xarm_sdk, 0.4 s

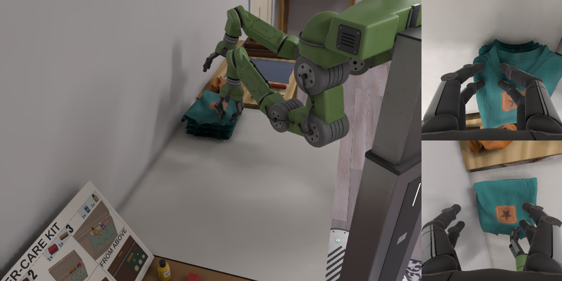R 679 132 205, 22 22 -95, -81 -50 -30, 110, tips 18 -63 147, 18 63 147, -18 62 147, -18 -63 147. L 533 201 91, 13 11 -98, 77 61 17, 24, tips 18 20 146, 18 -20 146, -18 -20 147, -18 20 147. Base. Camera -579 984 916, 70 -43 -57, -56 -83 -5
right.set_servo_cartesian([679.2, 132.5, 205.2, -162.2, 3.6, -57.0])
right.set_gripper_position(739)
right.move_thumb(18.1, -63.1, 146.8)
right.move_index(18.4, 62.6, 147.0)
right.move_middle(-18.4, 62.4, 146.8)
right.move_ring(-18.4, -62.9, 146.8)
left.set_servo_cartesian([533.4, 200.9, 91.2, 170.1, -0.3, 128.5])
left.set_gripper_position(163)
left.move_thumb(18.3, 20.2, 146.4)
left.move_index(18.4, -19.9, 146.3)
left.move_middle(-18.4, -19.9, 146.7)
left.move_ring(-18.4, 20.1, 146.8)
base.move(0.0, 0.0, 0.0)

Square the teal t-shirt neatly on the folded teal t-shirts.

right.set_servo_cartesian([679.1, 132.6, 205.3, -162.2, 3.6, -57.0])
right.set_gripper_position(742)
right.move_thumb(18.2, -63.1, 146.8)
right.move_index(18.4, 63.5, 146.8)
right.move_middle(-18.4, 62.6, 146.7)
right.move_ring(-18.4, -63.3, 146.7)
left.set_servo_cartesian([533.4, 201.6, 81.0, 170.6, -0.3, 128.5])
left.set_gripper_position(166)
left.move_thumb(18.7, 20.2, 146.5)
left.move_index(18.4, -20.3, 146.4)
left.move_middle(-18.4, -20.1, 146.2)
left.move_ring(-18.4, 19.5, 146.2)
base.move(0.1, 0.0, 0.0)
